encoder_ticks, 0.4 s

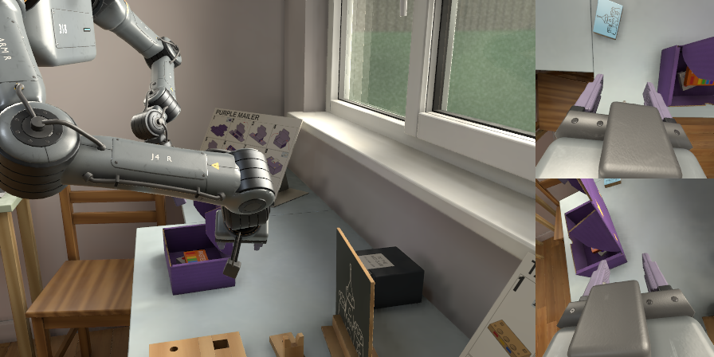R joints 26 40 -43 81 -68 7 13, 415 -136 128, -8 76 -64, 100 5 -7, 60. L joints 39 58 -100 130 -28 -69 127, 246 207 113, 34 2 -94, 8 -100 0, 73. Torso joints 517. Base. Camera 453 -1025 525, 2 96 -29, 100 -2 -1
2341,2500,1554,2973,1273,2130,2192,60,2486,2713,906,3527,1725,1261,3488,73,517,0,0,2048

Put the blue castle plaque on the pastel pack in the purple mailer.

2341,2499,1554,2972,1273,2130,2192,60,2561,2751,933,3414,1698,1447,3416,73,518,0,0,2048
